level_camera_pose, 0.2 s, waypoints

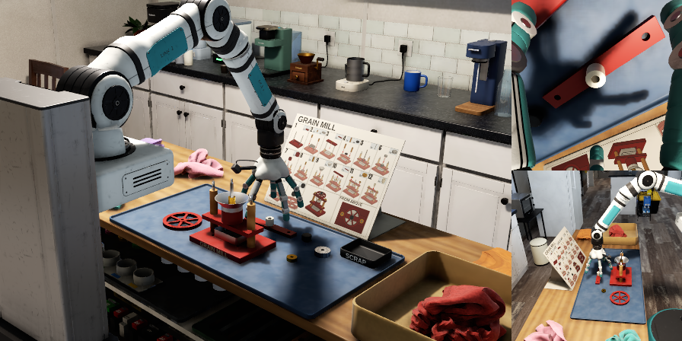R 44 727 1733, 0 100 0, 69 0 72, 158, tips 0 -89 147, 86 -28 146, 52 72 147, -52 72 147, -86 -28 146. Base. Camera 804, 0 34 94, 100 0 0
R511682683500600500569500572158t500500500i500500500m500500500r500500500l500500500 B500500500

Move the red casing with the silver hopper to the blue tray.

Rt500497499i499500500m501501499r499501499l501500500
